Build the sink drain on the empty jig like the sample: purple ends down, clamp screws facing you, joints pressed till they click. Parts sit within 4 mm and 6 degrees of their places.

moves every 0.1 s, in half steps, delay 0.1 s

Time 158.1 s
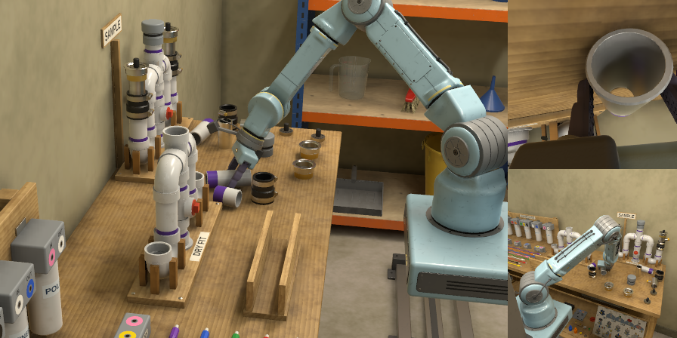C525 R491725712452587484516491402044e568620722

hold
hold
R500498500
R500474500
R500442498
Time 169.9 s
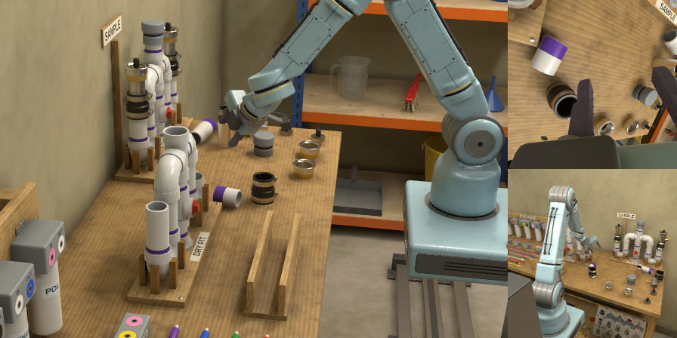C525 R493690685459582541464445575054e570590672

hold
hold
R500500522503498493500
R500500547506494487500
R500502571507490481500
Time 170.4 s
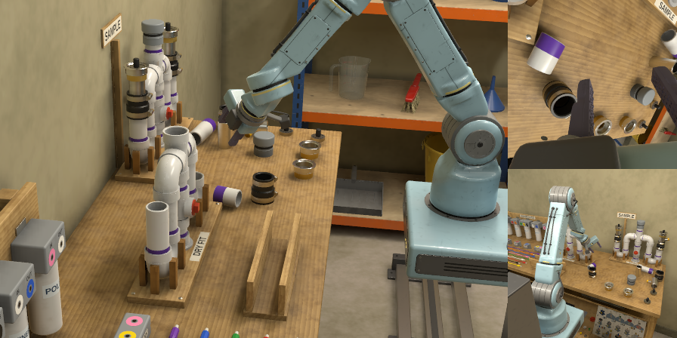C525 R493690690463583542460445573054e570590674

R500502585510486476500
R498504600512484472500
R497504606511484468500
R496506612509482468500
R494508610507482468500
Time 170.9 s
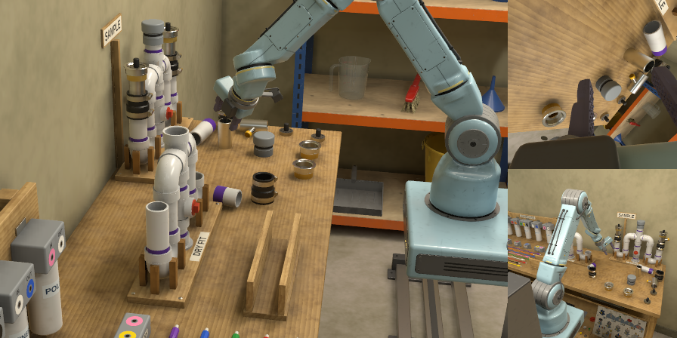C525 R493691717480587545436453561054e565594689

R492510611507482468500
R488512609507482468500
R484514608505482469500
R479520607503482469500
R475526604501482469500
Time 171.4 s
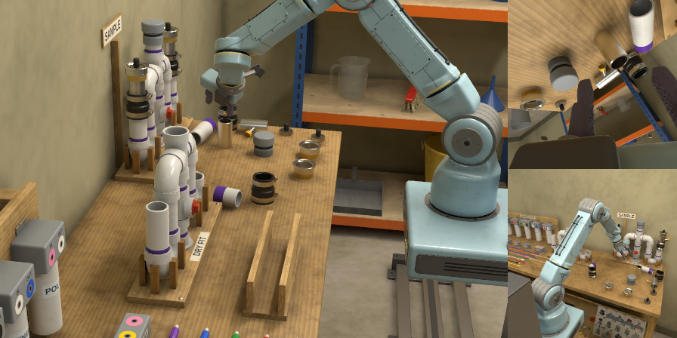C525 R489695747499588547416474547054e557607705

R470532598501484471500
R466538591502486473500
R465540583500486476500
R467544572499488480500
R473544559500490486500
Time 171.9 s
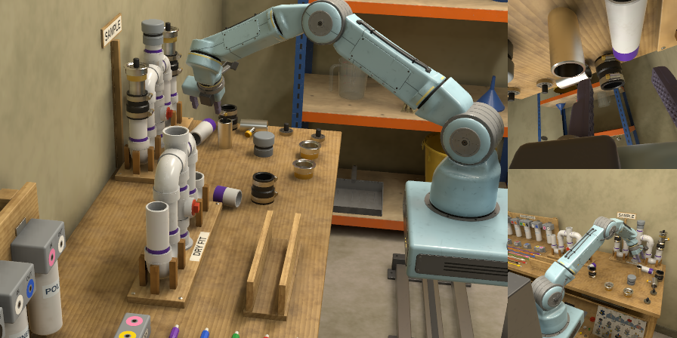C525 R481705771514587547407497535054e543632717

R481540542501494492500
R489532522
R495520509
hold
hold
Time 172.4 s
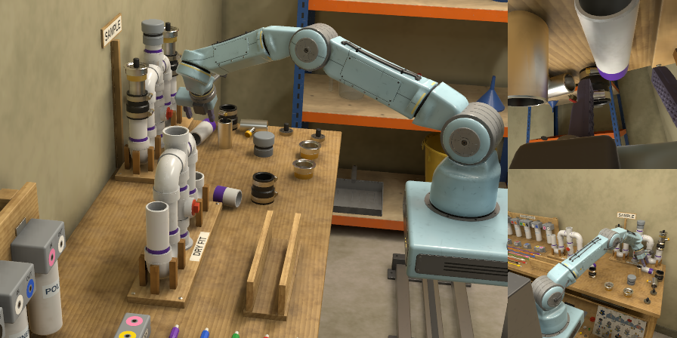C525 R478712777516587547406500533054e540643720

hold
hold
R498514500500500500494
R498530500
R500550500
R500558500
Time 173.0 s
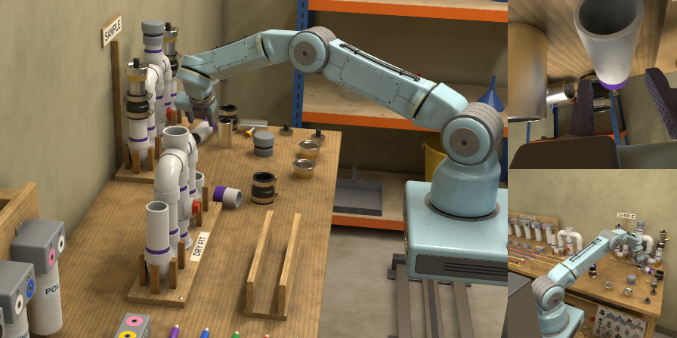C525 R478718777516587547406500533048e539647720

R498544500
R496522501
hold
hold
hold
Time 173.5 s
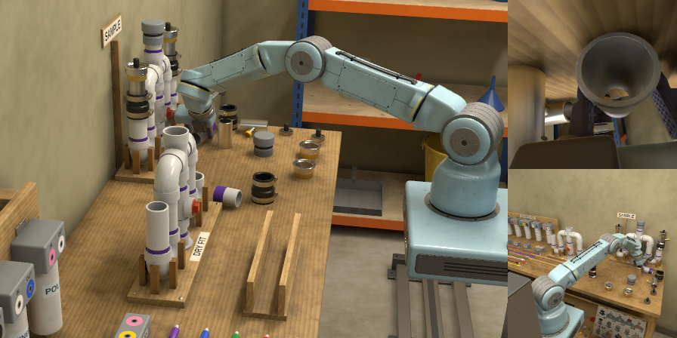C525 R477724777516587547406500533048e538651721

R500500500500500500478
hold
hold
hold
hold
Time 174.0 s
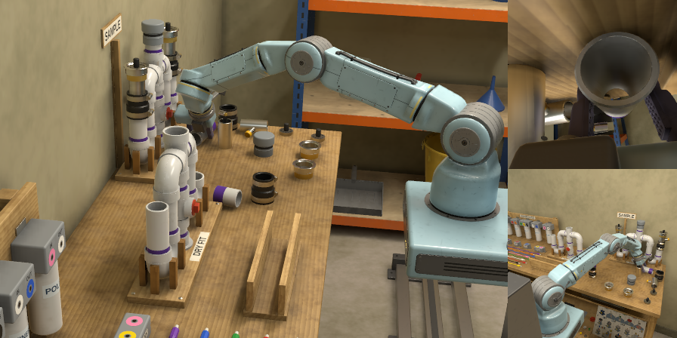C525 R477724777516587547406500533041e538651721

hold
R500498500
R500472500
R500438500500500502500e512462502
R498418488499502508500e520438499
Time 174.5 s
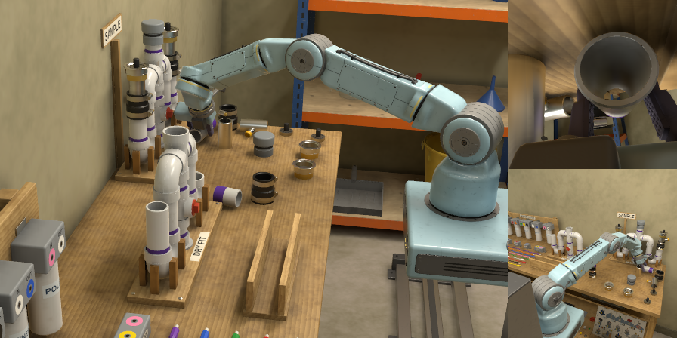C525 R477718777516587547406499533041e539647721

R498418474499506516500e527420491
R495434448496510525500
R496454428493514532500
R494470418491514534500
R495478420489514534500
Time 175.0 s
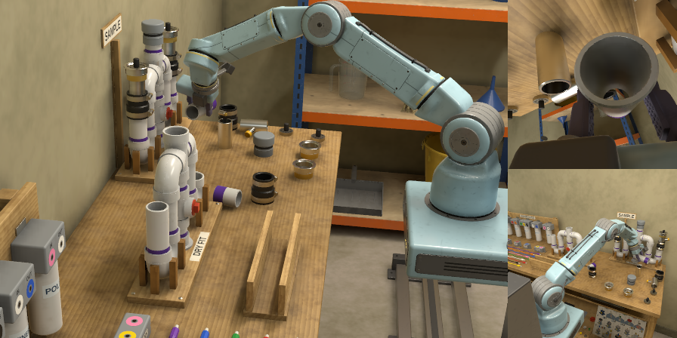C525 R476703762499590543412479542041e547624716

R495480422487516533500
R496480426487516533500
R494482428487514533500
R496482428485514533500
R496484428483516531500
